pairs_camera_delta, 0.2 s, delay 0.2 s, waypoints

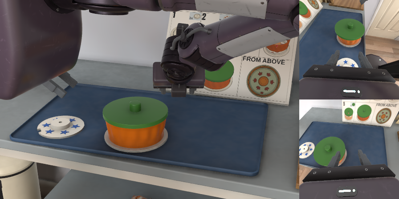R 67 -25 1081, 4 29 96, 100 0 -4, 56. L -221 -32 1209, 77 63 7, -26 40 -88, 60. Base. Camera 599, -2 -91 -41

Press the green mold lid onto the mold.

R: position x=+15 y=+0 z=-9 rotation rx=-0.2 ry=+0.1 rz=-0.2 | L: position x=-1 y=+0 z=+1 rotation rx=+0.0 ry=-0.5 rz=+0.0 | base forward=+0 left=+0 turn_left=+0.0
